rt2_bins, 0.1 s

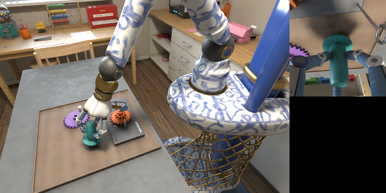R 526 204 83, 37 16 -91, 17 95 24, 30, tips 0 -23 146, 21 12 146, -19 11 145. Base. Camera 335 614 570, -1 -78 -63, -100 0 0

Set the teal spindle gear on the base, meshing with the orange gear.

0 128 128 139 128 128 128 227 128 128 128 128 128 128 127 129 129 128 128 128
